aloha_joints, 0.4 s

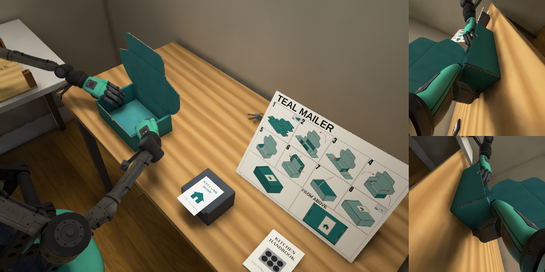R joints 49 47 -54 89 110 -40 -91, 568 -102 24, 47 31 -83, -4 94 33, 12, tips 12 35 123, 22 59 124, 5 64 124, -12 68 122, -27 75 109. L joints 52 64 -69 107 93 -14 -60, 533 145 21, 54 -17 -83, -25 90 -35, 12, tips 8 -40 123, 22 -63 123, 4 -69 124, -13 -75 122, -29 -88 109. Torso joints 231. Base. Camera 277 -841 848, 40 56 -73, 82 -57 0
[0.907, 1.117, -1.207, 1.865, 1.622, -0.239, -1.042, 0.12, 0.008, -0.040, 0.123, 0.022, -0.063, 0.123, 0.004, -0.069, 0.124, -0.013, -0.075, 0.122, -0.029, -0.088, 0.109, 0.858, 0.816, -0.947, 1.546, 1.917, -0.698, -1.595, 0.12, 0.012, 0.035, 0.123, 0.022, 0.059, 0.124, 0.005, 0.064, 0.124, -0.012, 0.068, 0.122, -0.027, 0.075, 0.109, 0.231, 0.000, 0.000, 0.000]

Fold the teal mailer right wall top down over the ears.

[0.901, 1.117, -1.204, 1.864, 1.632, -0.233, -1.055, 0.45, 0.015, -0.020, 0.124, 0.021, -0.077, 0.125, 0.004, -0.076, 0.125, -0.013, -0.078, 0.122, -0.028, -0.092, 0.108, 0.856, 0.815, -0.945, 1.545, 1.920, -0.698, -1.600, 0.37, 0.015, 0.021, 0.124, 0.021, 0.073, 0.125, 0.004, 0.072, 0.125, -0.012, 0.073, 0.122, -0.027, 0.079, 0.109, 0.231, 0.000, 0.000, 0.000]
